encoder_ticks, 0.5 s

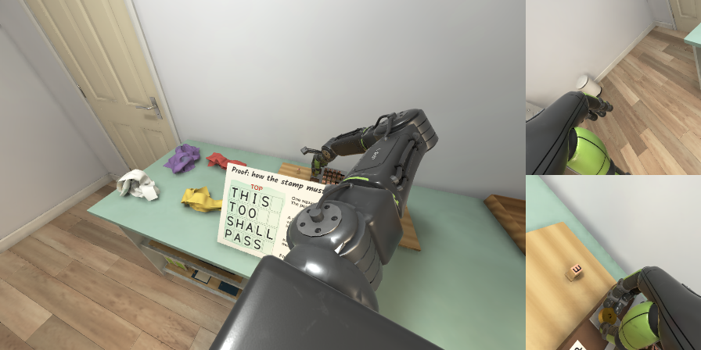R joints 57 108 -104 73 87 -21 45, 170 -793 59, -2 3 -100, 41 -91 -4, 16, tips 15 30 124, 24 62 125, 6 61 125, -10 43 56, -22 42 51. L joints 90 52 -56 100 69 -97 40, 525 267 374, 0 0 -100, -100 0 0, 96, tips 15 12 123, 21 -106 124, 4 -106 125, -13 -107 122, -28 -104 102. Torso joints 456. Base. Head -60 40. Camera 63 -76 614, 38 -66 -65, -87 -50 0
2698,3282,864,2880,3033,1810,2564,16,15,30,124,24,62,125,6,61,125,-10,43,56,-22,42,51,3074,2637,1411,3186,2834,945,2507,96,15,12,123,21,-106,124,4,-106,125,-13,-107,122,-28,-104,102,456,0,0,2048,1362,2505

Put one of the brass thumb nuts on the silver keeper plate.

2653,3177,1002,2835,2841,1381,3214,2,17,47,119,23,54,123,6,53,122,-10,43,56,-22,42,51,3074,2636,1411,3185,2834,945,2507,96,15,12,123,21,-106,124,4,-106,125,-13,-107,122,-28,-104,102,456,0,0,2048,1364,2505
